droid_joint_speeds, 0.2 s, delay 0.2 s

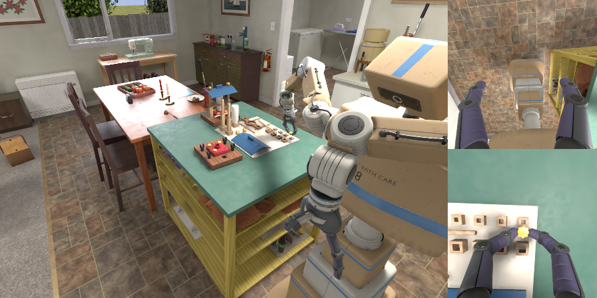R joints 55 138 -128 85 -38 19 -50, -262 -656 60, -26 -1 -96, 0 100 -1, 15, tips 0 -15 146, 0 17 146. L joints 134 -12 -121 68 -70 54 -103, 407 41 264, 0 0 -100, 0 -100 0, 126, tips 0 75 146, 0 -74 147. Torso joints 485. Base. Camera 764 242 768, -44 -72 -53, -85 53 -2

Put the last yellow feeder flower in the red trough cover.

[-0.45, -0.16, 0.82, 0.29, -0.34, 0.05, 0.55, 1.00, 0.000, 0.000, 0.000, 0.000, 0.000, 0.000, 0.00, 0.00, 0.00, 0.00, 0.00, 0.00, 0.00, 0.00, 0.000, 0.000, 0.000, 0.000, 0.000, 0.000, 0.000, 0.000, 0.000, 0.00]
